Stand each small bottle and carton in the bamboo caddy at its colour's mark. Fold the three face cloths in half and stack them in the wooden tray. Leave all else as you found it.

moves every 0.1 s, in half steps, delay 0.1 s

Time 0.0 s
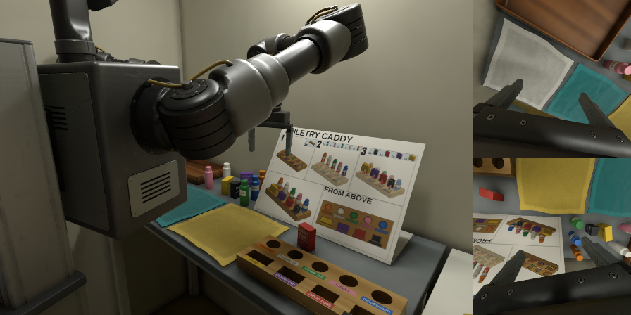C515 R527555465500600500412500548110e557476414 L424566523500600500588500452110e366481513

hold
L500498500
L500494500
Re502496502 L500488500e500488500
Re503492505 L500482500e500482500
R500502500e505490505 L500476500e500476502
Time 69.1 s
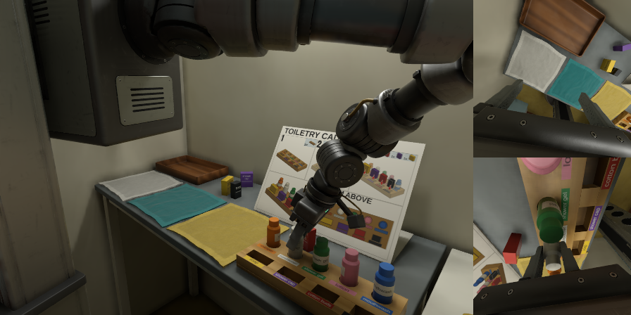C515 R533589392470593522441500420031e576487332 L424529523500600500588500452110e366443513

hold
hold
hold
R498488500
R500472500
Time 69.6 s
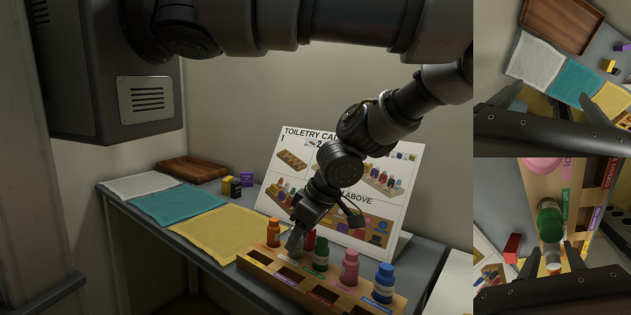C515 R533589392470593522441500420046e576487332 L424529523500600500588500452110e366443513

R500454500
R500444502500502500500
R506448510498510498500
R512458521497518497500
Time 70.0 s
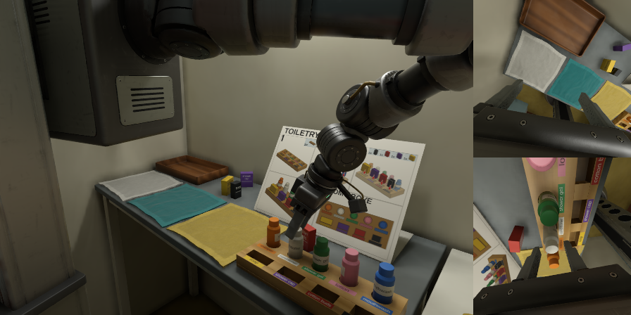C515 R533579392470593523440500420046e575484328 L424529523500600500588500452110e366443513

R515476532495524497500
R518492539493530494500
R522500540493532494500e515502544
R522502540493534494500e516498549
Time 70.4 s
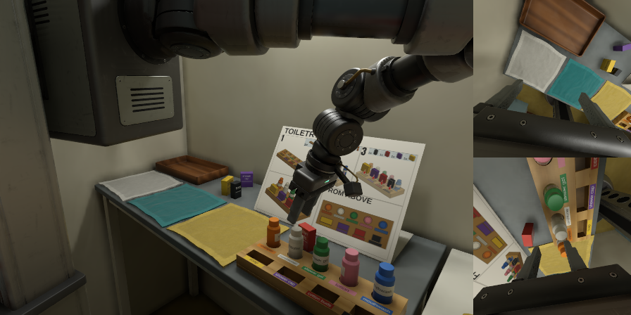C515 R537575398477594524426499432046e576483331 L424529523500600500588500452110e366443513

R522502540493534494500
R522506540493532494500
R524520538495524495500
R527534535497516497500
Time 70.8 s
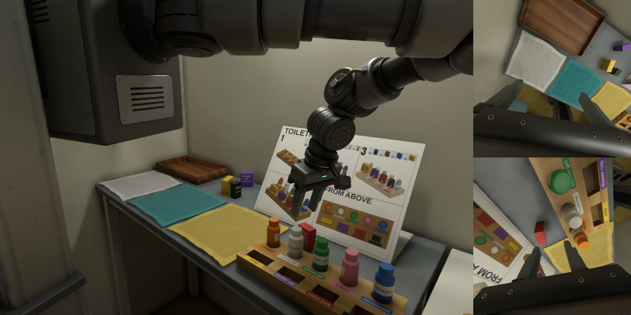C515 R541576406486596523413499451046e579483341 L424529523500600500588500452110e366442513

R523536526
R515530516
R506516508
hold
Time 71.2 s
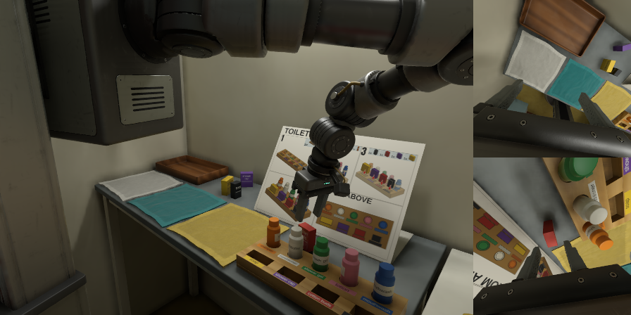C515 R545583411488597523411499455046e580486347 L424529523500600500588500452110e366442513

hold
hold
hold
R502522500
R502544500
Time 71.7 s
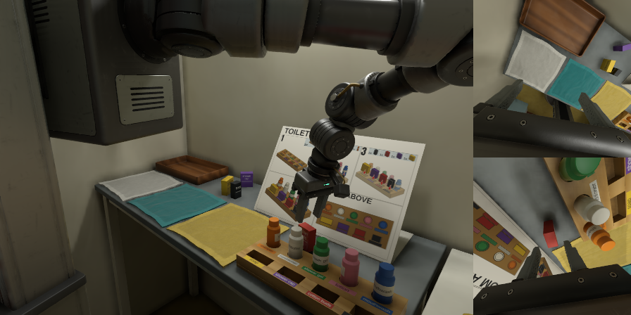C515 R545583411488597523411500455046e580486348 L424529523500600500588500452110e366442513

R500556498
R500552500
R500534500
R500514498500500498500
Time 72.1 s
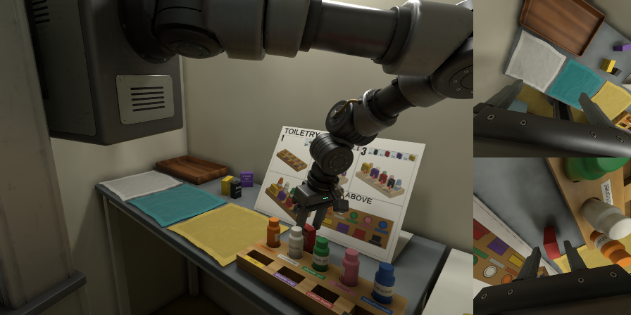C515 R545593411488597523411499455046e580491350 L424529523500600500588500452110e366442513

hold
hold
hold
R500500500500500500497
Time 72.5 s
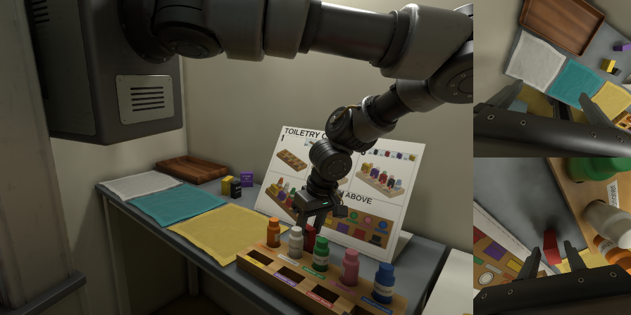C515 R545594411489597523411500455046e580492351 L424529523500600500588500452110e366442513

hold
hold
hold
R500498500500500500497
hold
